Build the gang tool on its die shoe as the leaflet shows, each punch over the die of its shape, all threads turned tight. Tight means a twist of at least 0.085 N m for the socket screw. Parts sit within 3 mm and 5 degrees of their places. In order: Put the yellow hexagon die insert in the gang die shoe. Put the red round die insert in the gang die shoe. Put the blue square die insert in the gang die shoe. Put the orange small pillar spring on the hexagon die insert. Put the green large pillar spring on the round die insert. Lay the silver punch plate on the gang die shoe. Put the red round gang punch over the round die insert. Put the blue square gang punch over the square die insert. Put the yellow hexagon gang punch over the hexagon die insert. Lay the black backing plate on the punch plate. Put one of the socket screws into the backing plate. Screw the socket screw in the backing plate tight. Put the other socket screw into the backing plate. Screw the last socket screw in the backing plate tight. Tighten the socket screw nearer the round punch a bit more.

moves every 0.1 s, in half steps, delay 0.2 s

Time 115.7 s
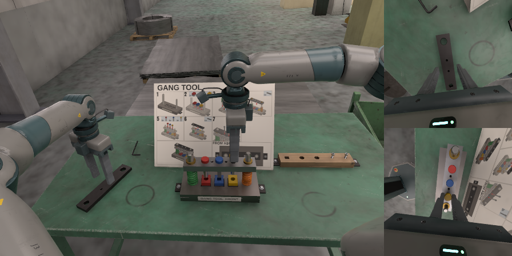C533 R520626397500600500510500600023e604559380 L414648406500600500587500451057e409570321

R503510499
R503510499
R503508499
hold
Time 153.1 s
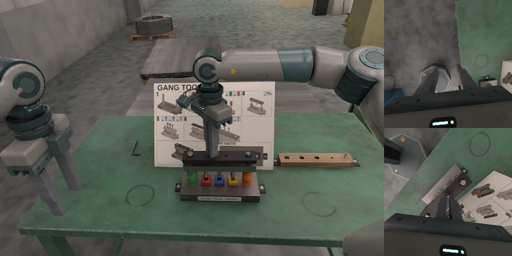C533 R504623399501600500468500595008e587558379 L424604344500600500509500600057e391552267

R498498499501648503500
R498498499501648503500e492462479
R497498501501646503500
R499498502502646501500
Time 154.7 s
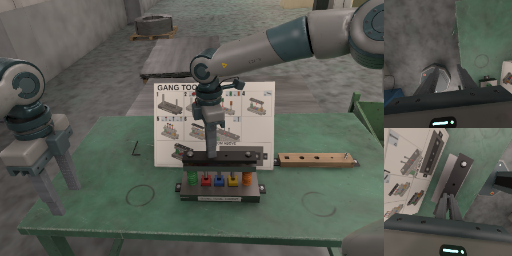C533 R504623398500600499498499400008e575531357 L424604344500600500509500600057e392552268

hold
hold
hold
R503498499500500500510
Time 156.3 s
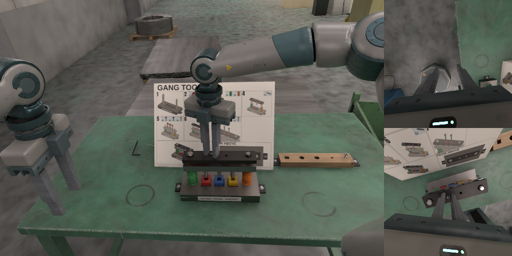C533 R504623398500600500595500470018e583543370 L424604344500600500509500600057e391552267

R503498499499354502500e508542528
R503498499499354502500
R503498499500354500500
R503498499500354500500
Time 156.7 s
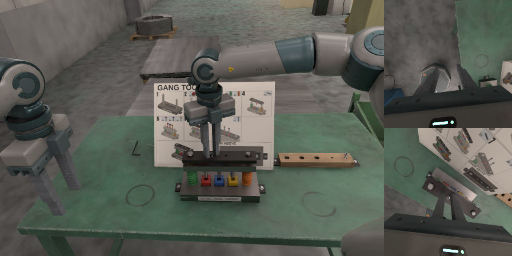C533 R504623399500600500584500554018e586550375 L424604344500600500509500600057e391552267

R503500499500358500500
R503498499500364500500e499534516
R503498499500366500500e497522510
R503498497500362500500
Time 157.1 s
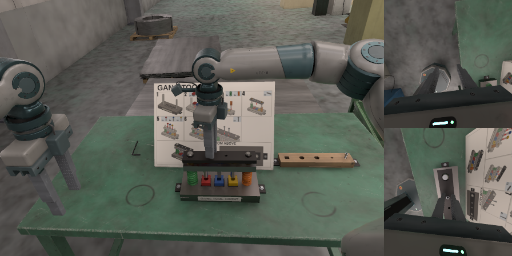C533 R504623399500600500515500599018e587557379 L424604344500600500509500600057e391552267

R503498497500358500500
R503498499500354500500e496532513
R503500499500354500500
R503498499500354500500
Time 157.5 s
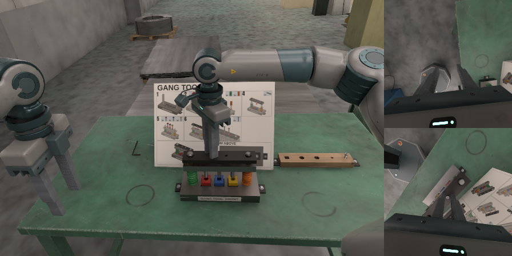C533 R504623399500600500437500578018e587561381 L424604344500600500509500600057e391552267

R503498499500354500500
R503498499500352500500e493530510
R503498499500352500500
R503498499500352500500
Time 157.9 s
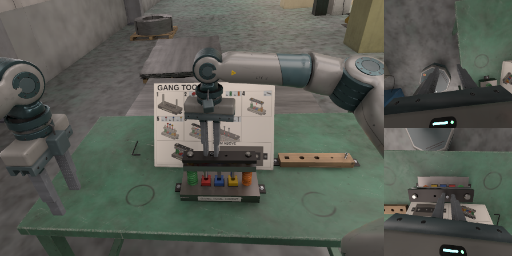C533 R504623399500600500400500501018e587567383 L424604344500600500509500600057e391552267

R503498499500376500500
R503498499500422500500
R503498497502464501482
R503500497
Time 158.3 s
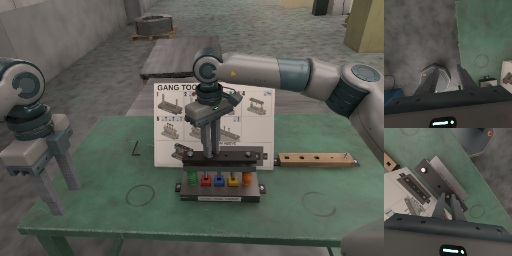C533 R504623399500600499425499433018e586571384 L424604344500600500509500600057e391552267

hold
hold
R503498499500524500500
R503498499500568500500e495488496
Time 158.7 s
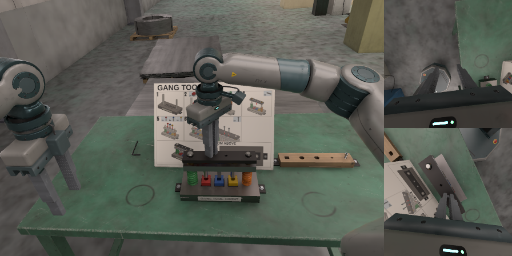C533 R504623399500600500429500430008e587571384 L424604344500600500509500600057e391552267

R503498499500612500500
R503498497500636500500
R503498497500644500500e499470489
R503498497500646500500
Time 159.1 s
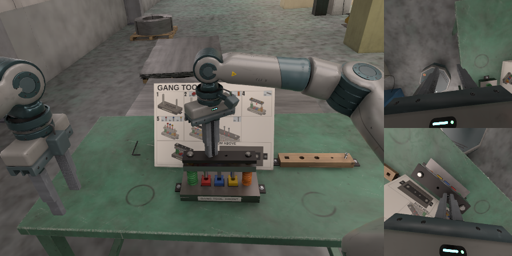C533 R504623399500600500403500476008e587568383 L424604344500600500509500600057e391552267

R501498496500646500500
R501498498500646500500
R501498498500646500500e493472487
R499498497499646502500
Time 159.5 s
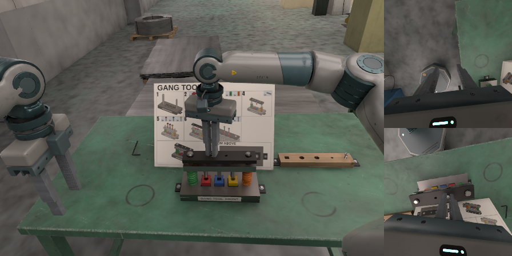C533 R504623399500600500419500559008e587563381 L424604344500600500509500600057e391552267

R499498497499646502500
R499498497499646502500e493466483
R498498499502648501500
R498498499502648501500
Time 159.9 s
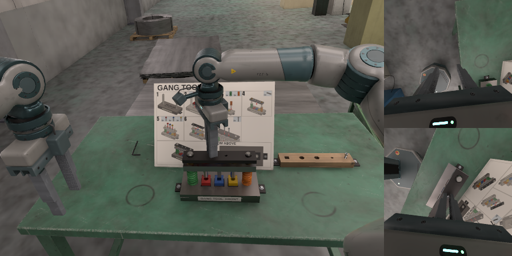C533 R504623398500600500493501600008e587557379 L424604344500600500509500600057e391552267

R498498499502646501500
R497498501501646503500
R499498502502646501500e487462475
R499498502502646501500
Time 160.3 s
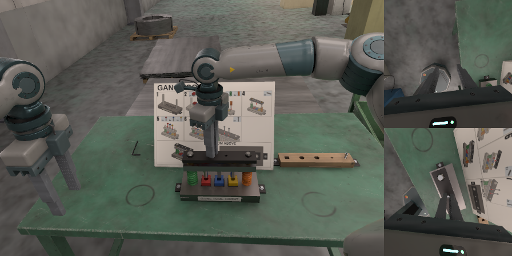C533 R504623398501600499572500569008e586551375 L424604344500600500509500600057e391552267

R499498502502646501500
R499498502502648501500
R499500502503648499500e476456463
R501500503503648499500
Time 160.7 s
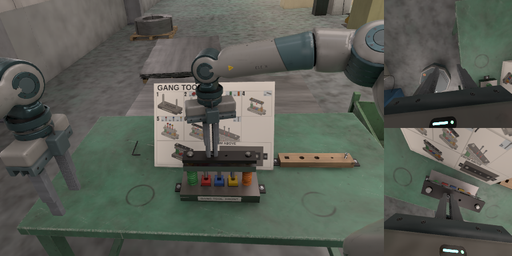C533 R504623398500600499599500489008e584544370 L424604344500600500509500600057e391552267

R501500503503646499500
R501500503503646499500
R502498501503646499500
R502500501501646498500
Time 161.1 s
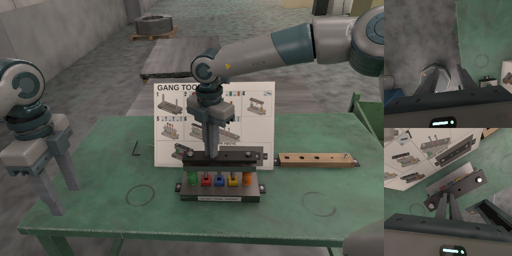C533 R504623398500600499555500417008e580536364 L424604344500600500509500600057e391552268

R502498501500624500500
R504498501500578500500
R504498499502536501500
hold
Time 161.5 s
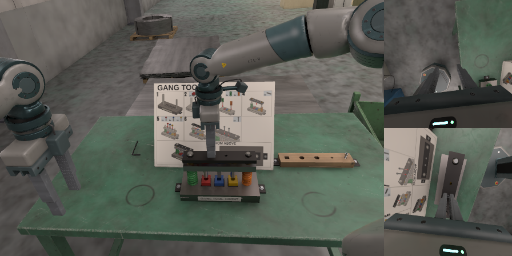C533 R504623399500600499485499401008e575531358 L424604344500600500509500600057e391552268

hold
hold
R503498499500500500510
hold
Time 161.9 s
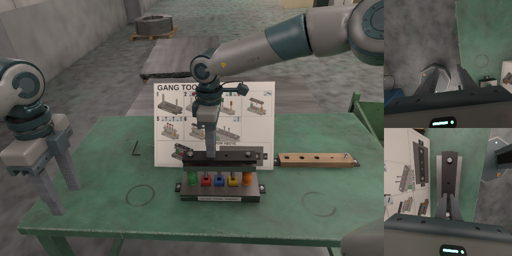C533 R504623399500600500480500402008e575530357 L424604344500600500509500600057e391552268

R503498499500494500500
R503498499500456500500
R503498499500408500500
R503498499500372500500
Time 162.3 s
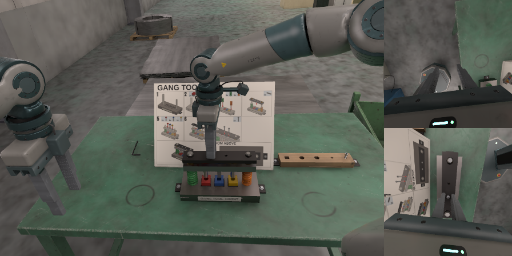C533 R504623399500600500487500401018e575531358 L424604344500600500509500600057e391552268

R504500499500358500500e525540541
R503500499502354501500
R503498499502354501500
R501498498500354500500
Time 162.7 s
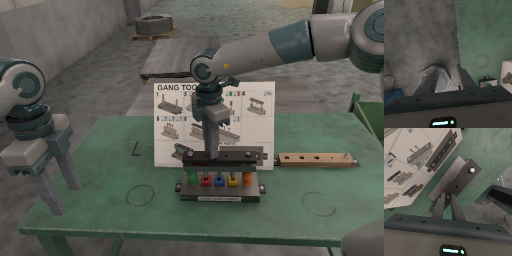C533 R504623399500600500561500421018e580537364 L424604344500600500509500600057e391552267

R503498499500354500500
R503498499500354500500
R503498499499352502500e513544531
R503498499500352500500
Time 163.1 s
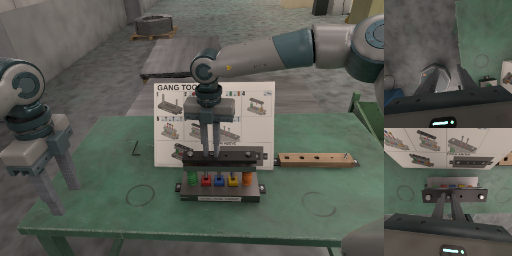C533 R504623399500600500600500496018e584544371 L424604344500600500509500600057e391552267

R503498499500354500500
R503498499500354500500
R503500499500354500500
R503500499500352500500e501542523
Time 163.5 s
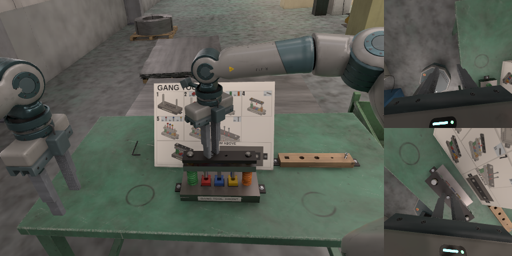C533 R504623399500600500566500575018e586551375 L424604344500600500509500600057e391552267

R503498499500352500500
R503498499500352500500
R503498497500354500500
R503498499500354500500e495534515
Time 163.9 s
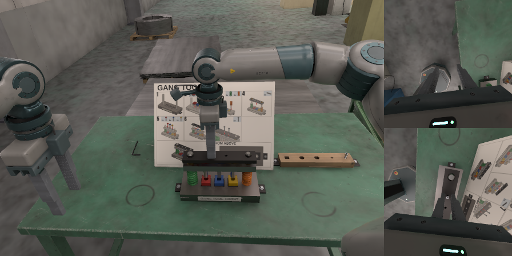C533 R504623399500600500485500599018e587558379 L424604344500600500509500600057e391552267

R503498499500354500500
R503498499500352500500
R503500497500352500500
R503498499500352500500e491530510
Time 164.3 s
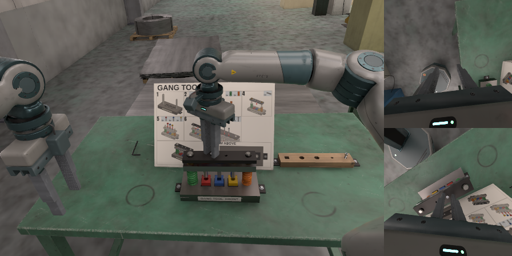C533 R504623399500600500414500551018e587564382 L424604344500600500509500600057e391552267

R503498499501354498500
R503498499500354500500
R503498497500358500500
R503498499500396500500
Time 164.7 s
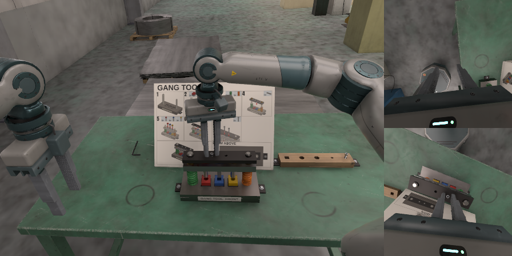C533 R504623399500600500406500467018e587569383 L424604344500600500509500600057e391552267

R503498499500444500481
hold
hold
hold
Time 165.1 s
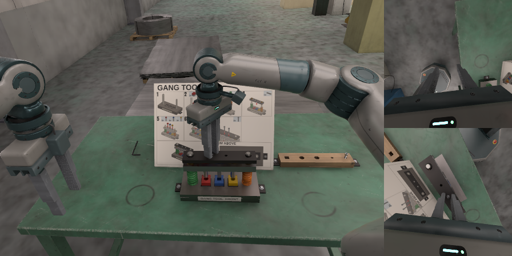C533 R504623399500600499430499429008e586572384 L424604344500600500509500600057e391552267

R503498499502506501500
R503498499500544500500
R503498499500590500500e500480494
R503498499500626500500
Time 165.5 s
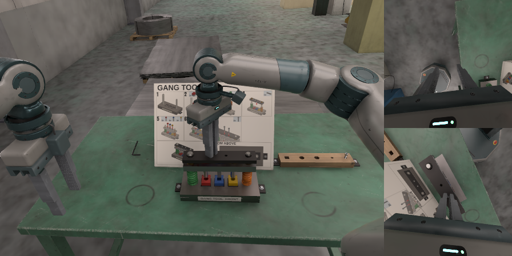C533 R504623399500600500425500433008e586571384 L424604344500600500509500600057e391552267

R503498499500642500500
R503498499500646500500
R501498498500646500500
R501498498500646500500e497472489
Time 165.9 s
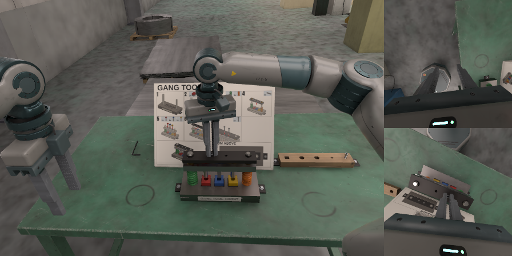C533 R504623399500600500400500506008e587567383 L424604344500600500509500600057e391552267

R501498498500646500500
R501498498500646500500
R501498498502646501500
R499498497502646501500e497468484
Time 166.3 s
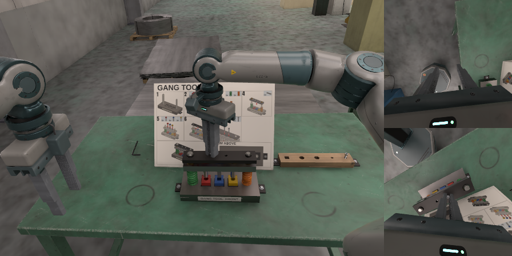C533 R504623399501600500440501580008e587562381 L424604344500600500509500600057e391552267

R498498499502648501500
R500498500501648503500e493462481
R500498500501646503500
R500498500502646501500
